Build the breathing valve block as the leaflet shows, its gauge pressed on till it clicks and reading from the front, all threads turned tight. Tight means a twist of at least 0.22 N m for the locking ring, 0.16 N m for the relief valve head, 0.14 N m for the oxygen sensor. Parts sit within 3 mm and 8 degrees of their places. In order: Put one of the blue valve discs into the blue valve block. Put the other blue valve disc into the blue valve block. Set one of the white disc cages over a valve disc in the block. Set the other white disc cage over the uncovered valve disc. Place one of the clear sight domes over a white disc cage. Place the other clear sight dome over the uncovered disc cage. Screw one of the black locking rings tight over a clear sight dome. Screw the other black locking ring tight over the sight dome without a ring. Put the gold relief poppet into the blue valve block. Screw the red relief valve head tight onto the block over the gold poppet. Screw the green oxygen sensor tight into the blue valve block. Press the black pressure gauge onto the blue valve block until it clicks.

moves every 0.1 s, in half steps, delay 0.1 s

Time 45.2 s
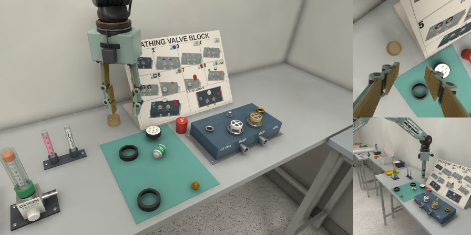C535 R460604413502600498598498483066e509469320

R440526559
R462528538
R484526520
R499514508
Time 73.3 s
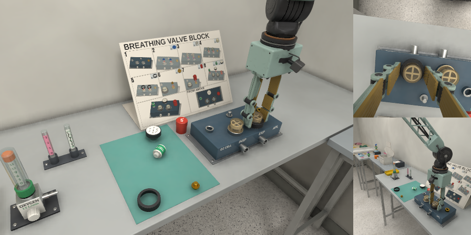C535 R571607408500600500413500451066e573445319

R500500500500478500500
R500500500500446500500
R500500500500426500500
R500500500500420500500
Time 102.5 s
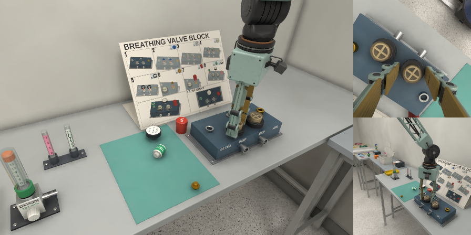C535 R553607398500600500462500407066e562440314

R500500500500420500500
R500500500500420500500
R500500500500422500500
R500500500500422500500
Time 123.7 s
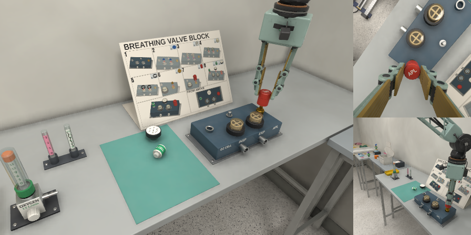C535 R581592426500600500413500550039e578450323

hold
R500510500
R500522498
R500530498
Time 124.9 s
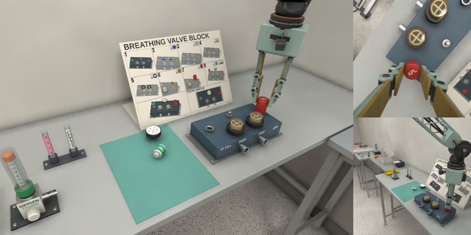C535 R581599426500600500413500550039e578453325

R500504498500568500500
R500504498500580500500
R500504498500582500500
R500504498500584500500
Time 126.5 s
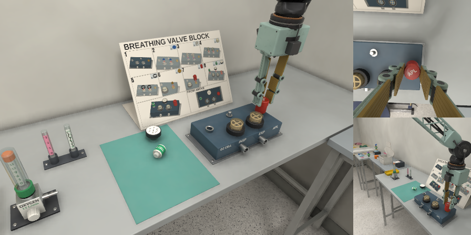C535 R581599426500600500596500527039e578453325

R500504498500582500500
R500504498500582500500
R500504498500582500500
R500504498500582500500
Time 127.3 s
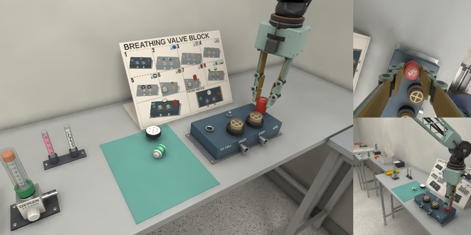C535 R581599426500600500558500418039e578453325

R500504498500582500500
R500504498500582500500
R500504498500582500500
R500504498500582500500
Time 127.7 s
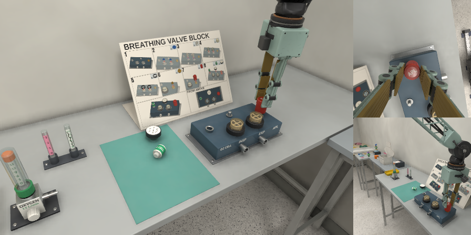C535 R581599426500600500499500400039e578453325

R500504498500582500500
R500504498500582500500
R500504498500582500500
R500504498500576500500
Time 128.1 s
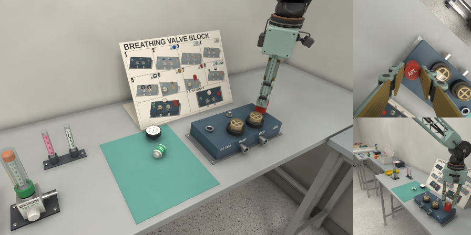C535 R581599426500600500442500419039e578453325

R500504498500564500500
R500504498500546500500
R500504498500530500510
R500504498500516500509
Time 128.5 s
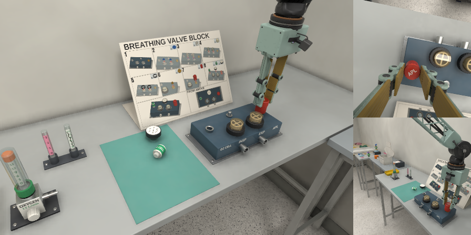C535 R581599426500600500413500450039e578453325

hold
hold
hold
R500498502500480500500
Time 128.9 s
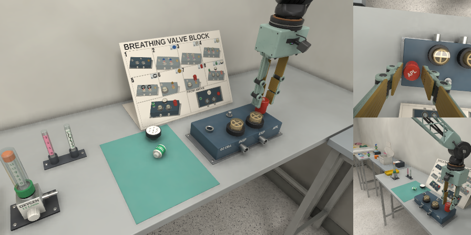C535 R581600426500600500411500454048e578453325

R500500500500446500500
R500500500500424500500
R500500500500418500500
R500500500500420500500
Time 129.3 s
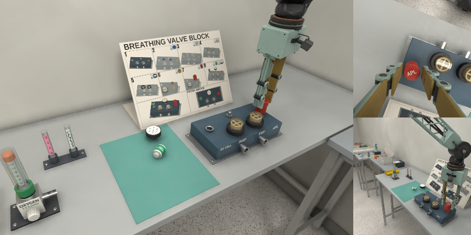C535 R581600426500600500438500421048e578453325

R500500500500420500500
R500500500500420500500
R500500500500418500500
R500500500500420500500
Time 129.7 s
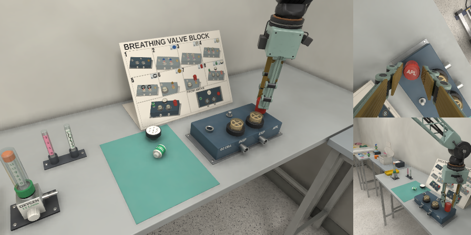C535 R580600426500600500495500400048e578453325

R500500500500420500500
R500500500500420500500
R500500500500420500500
R500500500500418500500
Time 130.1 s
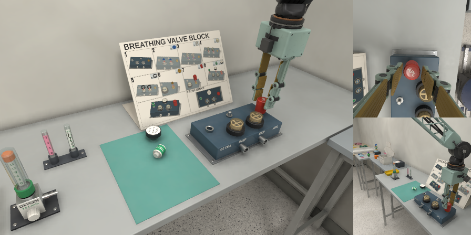C535 R580600426500600500554500416048e578453325

R500500500500418500500
R500500500500420500500
R502500500500420498500
R502500500500420498500
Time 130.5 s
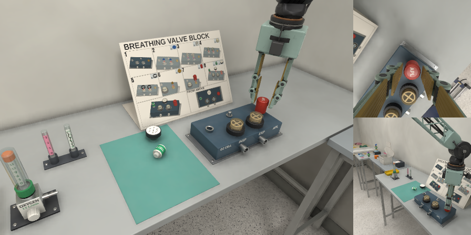C535 R581600426500600500593500463048e578453325

R500500500500420500500
R500500500500420500500
R500500500500420500500
R498500500500420500500
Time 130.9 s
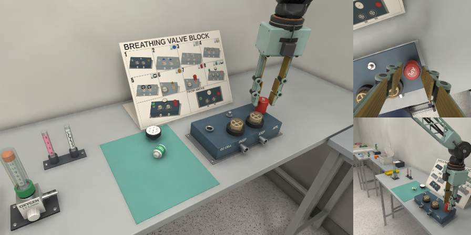C535 R581600426500600500597500524048e578453325

R500500500500420500500
R500500500500420500500
R500500500500418500500
R500500500500420500500
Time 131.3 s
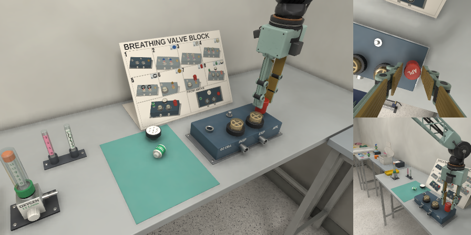C535 R581600426500600500565500576048e578453325

R500500500500420500500
R500500500500420500500
R500500500500420500500
R500500500500418500500
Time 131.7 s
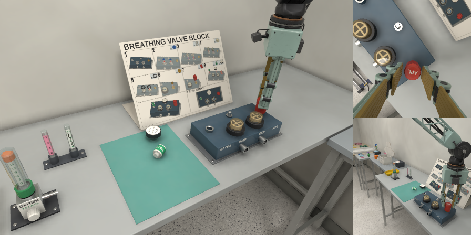C535 R581600426500600500509500600048e578453325

R500500500500418500500
R500500500500420500500
R500500500500420500500
R500500500500424500500
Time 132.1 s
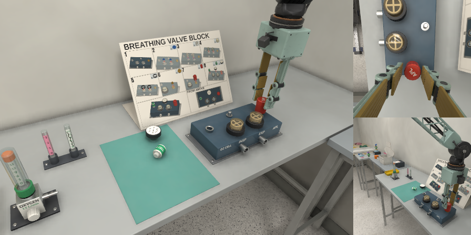C535 R581600426500600500450500586048e578453325

R500500500500432500500
R500500500500446500500
R500500500500466500500
R500500500500482500500
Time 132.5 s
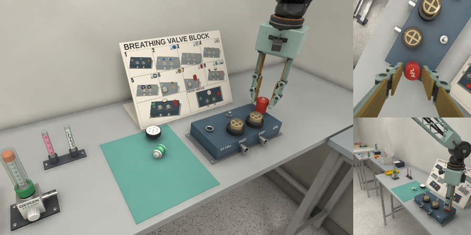C535 R581600426500600500416500554048e578453325

R500500500500492500500
hold
hold
R500500500500502500485
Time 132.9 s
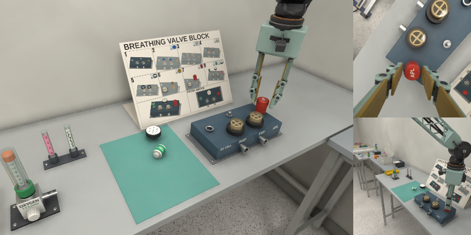C535 R581600426500600500413500549048e578453325

hold
R500500502500500500500
hold
hold
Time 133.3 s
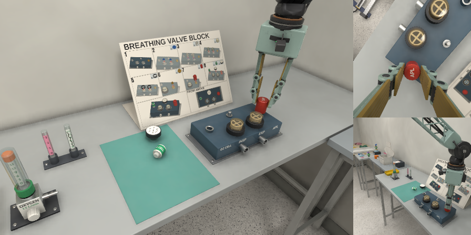C535 R581600426500600500413500549039e578453325

hold
R500500500500500500492
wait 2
R500500500500534500500
R500500500500568500500
R500500500500580500500
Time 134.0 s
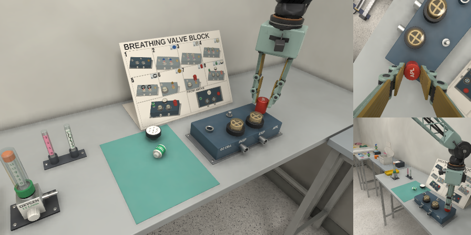C535 R580600426500600500423500564039e578453325

R500500500500582500500
R502500500500580500500
R502500500500580500500
R502500500500582500500
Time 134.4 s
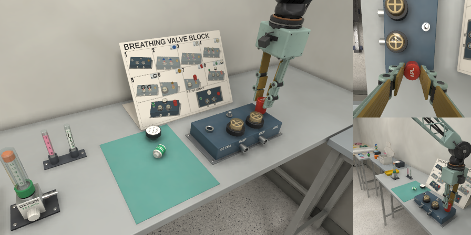C535 R580600426500600500474500597039e578453325

R500500498500582500500
R500500498500580500500
R502500498500580500500
R502500498500580500500
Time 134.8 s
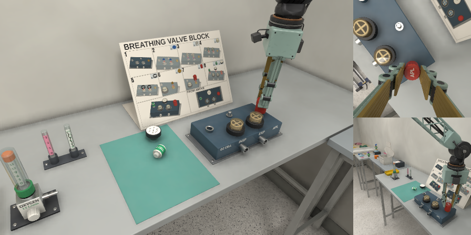C535 R580600426500600500536500593039e578453325

R502500498500580500500
R502500498500580500500
R502500498500582500500
R500500498500582500500
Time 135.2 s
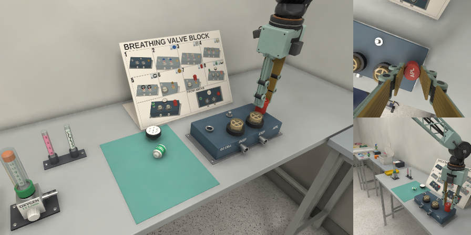C535 R581600426500600500583500556039e578453325

R500500498500580500500
R500500498500580500500
R502500498500582500500
R500500498500580500500
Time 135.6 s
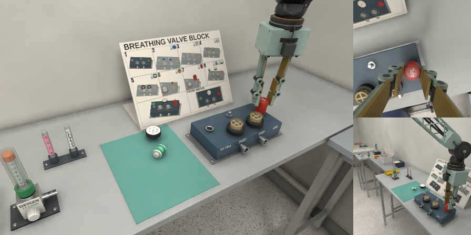C535 R581600426500600500600500497039e578453325

R500500498500580500500
R500500498500580500500
R500500498500580500500
R500500498500580500500
